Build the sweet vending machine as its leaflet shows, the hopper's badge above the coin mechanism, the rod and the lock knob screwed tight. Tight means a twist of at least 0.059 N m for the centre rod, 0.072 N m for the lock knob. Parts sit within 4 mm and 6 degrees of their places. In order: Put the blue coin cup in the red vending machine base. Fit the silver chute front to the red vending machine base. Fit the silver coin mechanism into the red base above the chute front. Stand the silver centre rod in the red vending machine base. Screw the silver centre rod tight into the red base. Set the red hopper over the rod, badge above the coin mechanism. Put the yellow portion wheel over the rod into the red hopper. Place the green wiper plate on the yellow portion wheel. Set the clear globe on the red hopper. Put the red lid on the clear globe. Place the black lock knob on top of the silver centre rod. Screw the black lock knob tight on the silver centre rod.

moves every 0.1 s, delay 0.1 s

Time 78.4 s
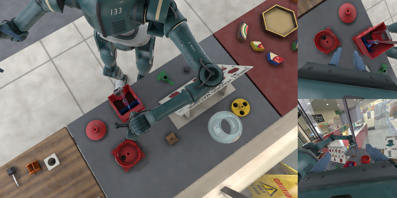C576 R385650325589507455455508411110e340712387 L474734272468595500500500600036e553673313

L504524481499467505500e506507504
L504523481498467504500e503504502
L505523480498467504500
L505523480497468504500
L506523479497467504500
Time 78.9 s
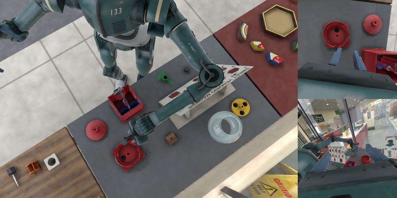C576 R385650325589507455455509411110e340712387 L476745262467592480448500586036e554677314

L506523480496467503500
L506522480496467503500
L506522480496467503500
L507522479495467502500
L508521480495468502500
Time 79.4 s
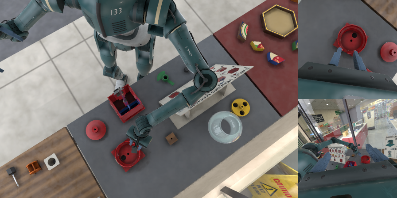C576 R386650325589507455455508411110e340712387 L479757251481589458409500541036e549684312

L507517483496473501500e483511494
L505512487497480501500
L503506494498489500500
hold
L500499500
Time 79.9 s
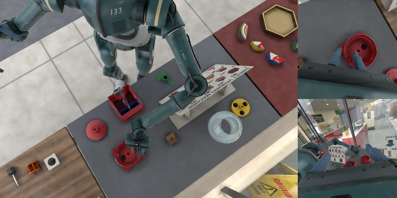C576 R386650325589507455455508411110e340712388 L482763246494587451401500512036e544688311

hold
hold
hold
L500511492500499500500
L501521484
L501526486500499500500
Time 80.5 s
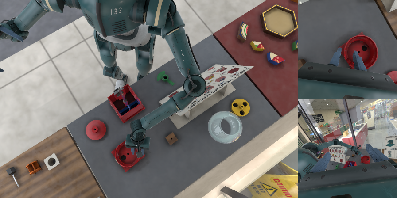C576 R386650325589507455455508411110e340712388 L482767242495587451401500511036e541690310

L501523493
L500522498
L500520499
L500513500
hold
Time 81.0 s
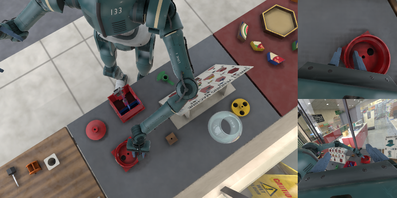C576 R385650325589507455455508411110e340712388 L482778240495587450401500510036e536696310

hold
L501500501500499500464
hold
L500500500500500500500
hold
hold
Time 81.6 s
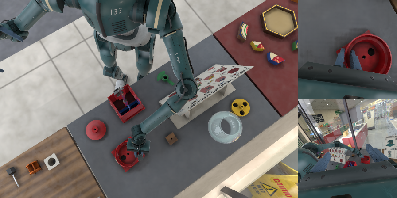C576 R385650325589507455455508411110e340712388 L482778240495587450400500510014e536696310

hold
L500499500
L500492500
L500484500
L499478499e506486498
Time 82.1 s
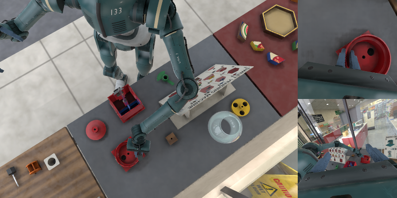C576 R385650325589507455455509411110e340712387 L482774240496587450401501510013e537694310

L499478500
L500486500
L500494500
hold
hold
hold
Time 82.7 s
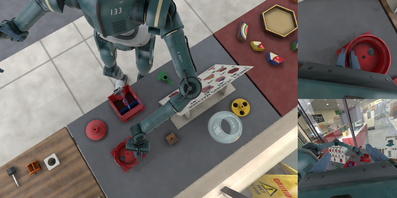C576 R385650325589507455455509411110e340712388 L482769240495587450401501510013e539691309

hold
L509489510500506501500
L518478521500513501500
L525466530500518501500
L524461535501520501500
L521457537501521501500
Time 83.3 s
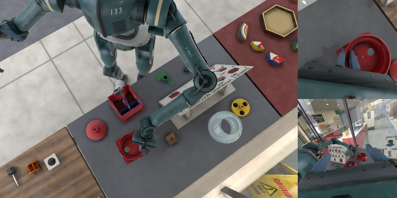C576 R386650325589507455455508411110e340712388 L491757251483586453406500533013e558682317

L518456537501522501500
L516454538501522501500
L513453538501521501500
L510452538500522501500
L507451539500522501500
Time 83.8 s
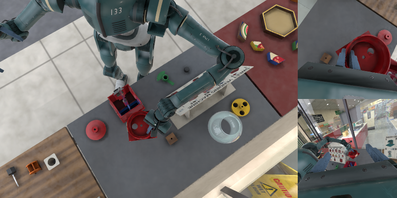C576 R385650325589507455455509411110e340712388 L499730273465586464429500571013e577673336

L505451539501522500500
L502451539501522500500
L499451540501522501500
L497451541501522501500
L493452541501522501500
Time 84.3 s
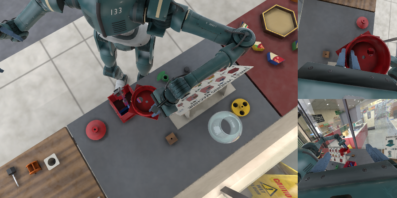C576 R386650325589507455455508411110e340712388 L500708292455587479458500591013e584670349

L489453542501522501500
L483456542501522500500
L476461542501523500500
L465473539501523500500e486484474
L457487535501522501500e480482468
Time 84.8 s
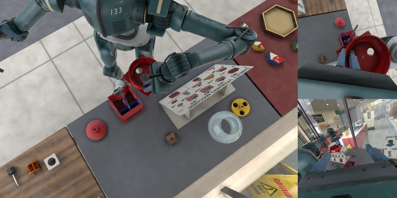C576 R386650325589507455455508411110e340712388 L489688314450587498498501600013e581665344

L460500524501518501500e479486469
L469508514501513501500
L483508505501507500500
hold
hold
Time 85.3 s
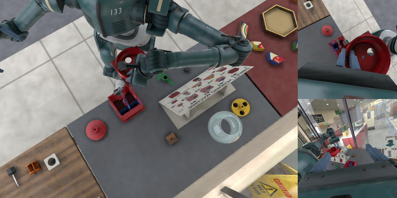C576 R385650325589507455455508411110e340712387 L476690321451587508517500598013e574661333

hold
L492500488
L484502476
L480504470
L481503470
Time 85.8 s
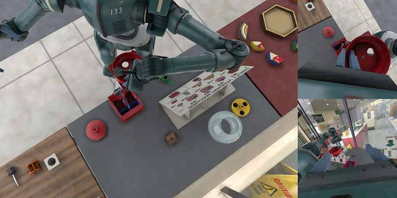C576 R385650325589507455455509411110e340712387 L471690313451587509518500598013e569660327

L482502471500500500500
L482502471e478495482
L484505475e482496486
L488506481
L493506490
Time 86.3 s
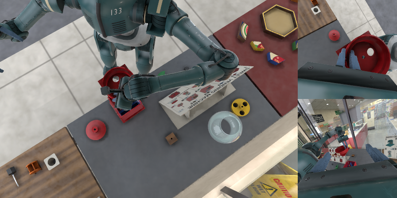C576 R385650325589507455455509411110e340712387 L462693298451587509518500598013e559659319

L497505496
L499505500
L500506501
L500506501
L501505501
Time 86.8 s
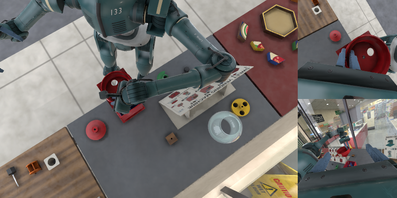C576 R385650325589507455455508411110e340712387 L461696298451587509518500598013e558660318

L501503500
hold
L500499500
hold
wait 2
L500515501
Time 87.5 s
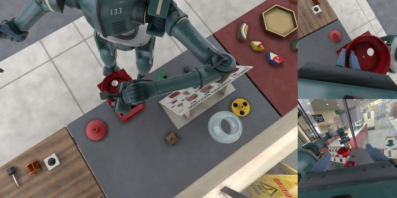C576 R385650325589507455455508411110e340712387 L461697298451587509518500598013e559661318

L500532501
L501541501
L501539501
L501539501501501499500
L501539501e498511498
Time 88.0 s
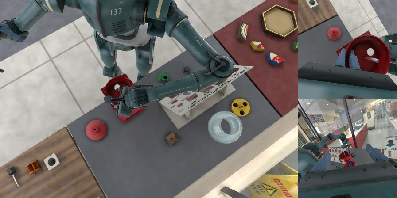C576 R386650325589507455455508411110e340712387 L461716298451587509518500598013e559669318

L501540501e499511498
L501539501e499512499
L501539501
L501538501
L502535502
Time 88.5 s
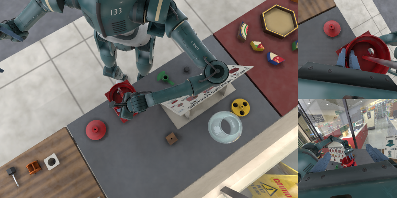C576 R385650325589507455455509411110e340712387 L461739298451587509517500598013e558676317

L502529502
L502522502
L501514502
L501507502
hold
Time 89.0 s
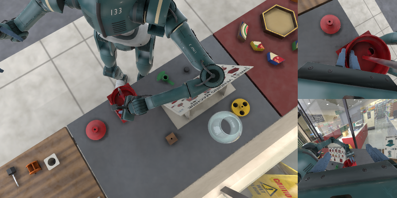C576 R386650325589507455455508411110e340712387 L461747297450586509517500599013e557680316

hold
hold
R494491511 L502502502
R487481523 L501501502500501499514
R481473533 L501500502
R480470537 L501498502
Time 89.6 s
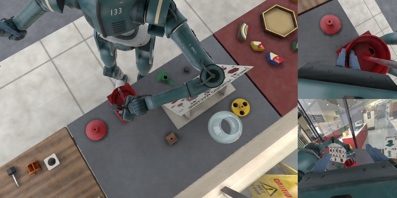C576 R382645331589507455455509411110e337708390 L461747298451587509517500598018e557680316

R483474532 L503488499
R488482523 L506479498
R494490512 L507474498
R498496504 L508474500500499500523
L516477502500497501500
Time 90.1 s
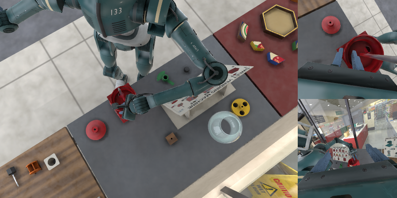C576 R375635344589507455455509411110e333702394 L464738298451587509518500598027e560676319

L527480505501494502500
L536480507501490503500
L542478509500488503500
R500500500 L544477511500489503500
L544476510500489503500
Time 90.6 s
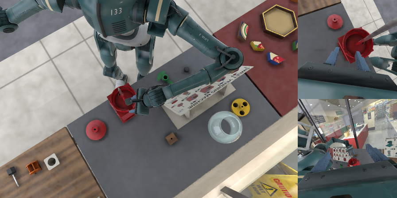C576 R375635344589507455455509411110e333702394 L481727301447585501502501600050e578673338

L544476510501488503500
L543477509501488503500
L535482507500491502500
L526486505500494501500
L513493503500497501500
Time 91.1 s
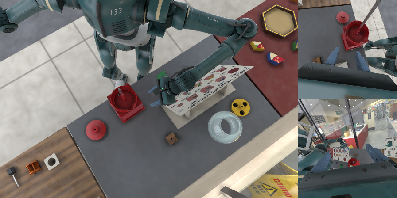C576 R375635344589507455455509411110e333702394 L503715306444582490482500598050e589671363

L504498501
hold
hold
hold
hold
B497503502
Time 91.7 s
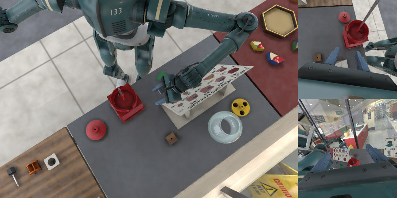C576 R375635344589507455455509411110e333702394 L504714306443582489482500598050e589671365

B492509505
B485516509
B479522513
B474527516
B471531518
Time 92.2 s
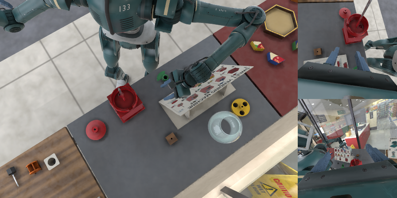C576 R390635347591507459459509409110e344702395 L521714315444582487477500597050e601671375

L501500500 B469534519
B468535520
B467535520
B468533519
B471531518
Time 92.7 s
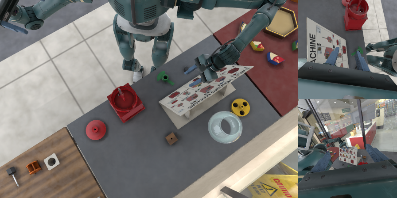C576 R414635354594507465465509407110e367702398 L547714330445582483471500596050e625671397

B475527516
B479522513
B484517510
B491510506
B497504502
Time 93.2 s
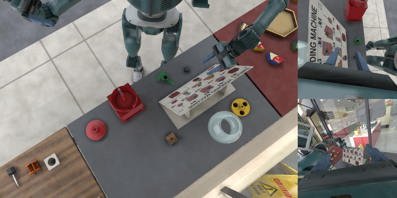C576 R430635359595507469469508405110e380702401 L563714341445581481467500594050e638671412

hold
hold
hold
hold
hold
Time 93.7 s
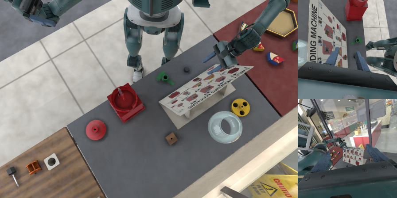C576 R430635358595507469469509405110e380702401 L563714341445582481467500594050e638671411

hold
L511489492
L523479483
L535476474
L542479469
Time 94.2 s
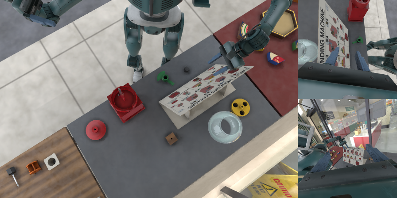C576 R430635358595507469469509405110e381702401 L572708335445582481467500594050e638671410

L547483466
L548489465500499500500
L548499465500495500500
L548508466499491501500
L546522471499489502500
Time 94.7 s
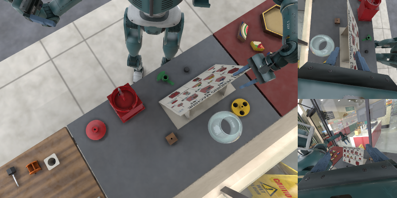C576 R430635358595507469469509405110e381702401 L599704315445580476460500591050e637671403

L543534477498488503500
L537545485498488502500
L533551492498488502500
L530555498498488502500
L527555502498488502500
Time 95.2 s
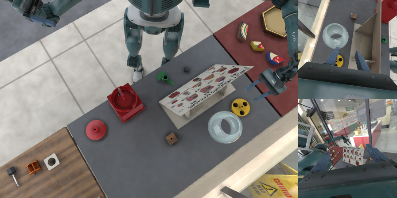C576 R430635358595507469469509405110e381702401 L615726308446576464443499582050e637672402

L525557505497488502500
L524556506497488502500
L523556507497488502500
L521554506498489502500
L516545504498491501500
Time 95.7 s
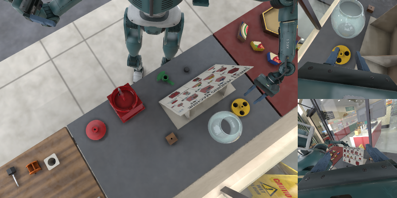C576 R430635358595507469469509405110e381702401 L628755310452572449427500568050e637675400

L510533502498493500500
L504517501499496500500
hold
hold
hold
hold
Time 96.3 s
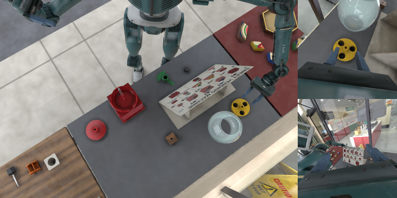C576 R430635358595507469469509405110e381702401 L630764311455571445423500563050e636678397

hold
L499500499
hold
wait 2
L496508492500501500500
L492516485
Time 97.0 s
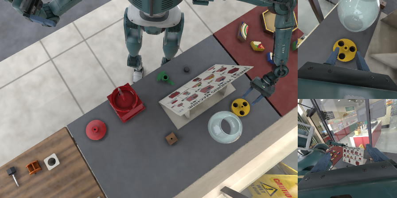C576 R430635358595507469469509405110e381702401 L630764310455571445423500563050e635679395

L491520485500501500500
L494518489
L494516492
L494514493
L496510495500500500500
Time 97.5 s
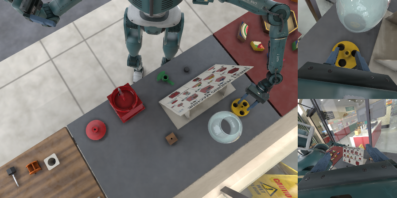C576 R430635358595507469469509405110e381702401 L626775304454571446423500564050e631686387

hold
hold
hold
L500500500500500500460
L500500500500500500460
L500500500500500500460
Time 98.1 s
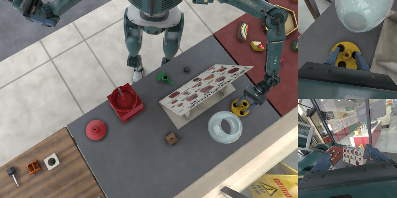C576 R430635358595507469469509405110e381702401 L625776303454571446423500564037e631687386

L500500500500500500463
hold
hold
hold
hold
L500496500
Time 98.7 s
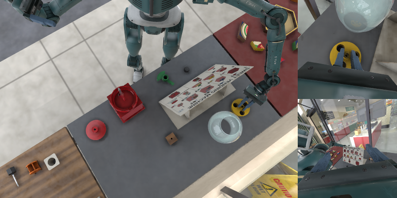C576 R430635358595507469469509405110e381702401 L625775303454571446423500564020e631687386

L500487500
L501480500
L501478500
L500484500
L500492500
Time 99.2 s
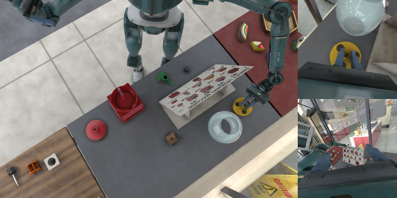C576 R430635358595507469469509405110e381702401 L625767303454571446424500564020e633682390

hold
hold
hold
L503483498500501500500
L505464496500502500500
L506447495500503500500
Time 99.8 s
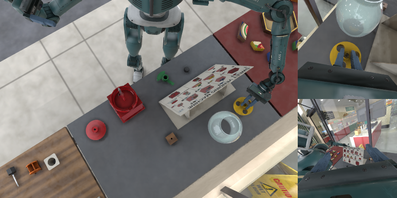C576 R430635358595507469469509405110e381702401 L626762302454571446424500565020e634679392

L503441495500504500500
L498438497500504500500
L491438499500504501500
L484439502500505501500
L477442504500505500500
